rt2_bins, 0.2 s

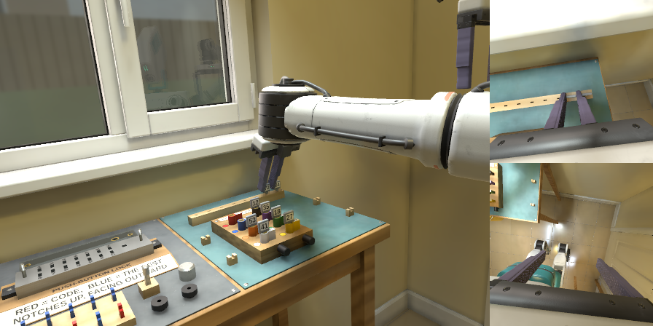R 304 -205 1145, 0 0 -100, 0 -100 0, 128. L 693 103 902, 42 0 -91, 0 -100 0, 25. Base. Camera -37 627 1174, 83 -52 -22, -55 -83 -9

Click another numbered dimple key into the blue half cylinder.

0 128 128 128 128 128 128 0 128 128 128 128 128 129 255 128 128 128
